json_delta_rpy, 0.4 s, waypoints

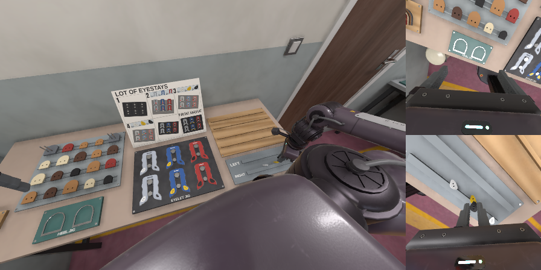R 180 -513 53, 0 0 -100, 49 -87 0, 15. L 445 360 274, 0 0 -100, 0 -100 0, 110. Base. Head -31 53. Camera 115 -40 631, 52 -32 -80, -52 -85 0

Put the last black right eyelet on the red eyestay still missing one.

{"right": {"position": {"x": 91.0, "y": 118.8, "z": 4.8}, "rotation": {"roll": 0.0, "pitch": 0.0, "yaw": -0.4}, "grip": 0.07}, "left": {"position": {"x": 1.2, "y": 0.2, "z": 0.1}, "rotation": {"roll": -0.1, "pitch": 0.1, "yaw": 0.0}}, "base": {"forward": 0.2, "left": 0.1, "turn_left": 0.0}}
